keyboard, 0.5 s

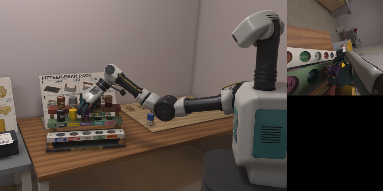R -257 460 1243, -40 88 25, -53 0 -85, 46, tips 15 16 124, 24 77 125, 6 76 125, -10 40 60, -21 39 54. Base. Camera 612, 1 28 96, 100 -4 0

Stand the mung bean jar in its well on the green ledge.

> r44 w6 x2 index 0 -2 0 ring 0 0 2 little 0 0 1
